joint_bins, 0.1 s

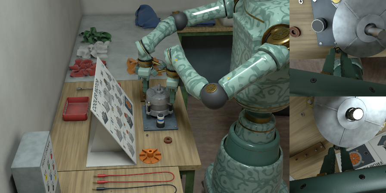R joints 82 8 -85 67 109 -105 -73, 540 -28 116, -1 0 -100, 27 96 0, 13. L joints 69 24 -76 105 107 -121 101, 432 73 117, 1 -1 -100, -27 -96 0, 14. Torso joints 329. Base. Camera 634 1358 946, -5 -84 -53, -100 7 -1

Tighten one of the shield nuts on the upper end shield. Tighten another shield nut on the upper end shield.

128 128 128 128 128 128 128 31 128 128 128 128 128 128 128 33 128 128 128 128
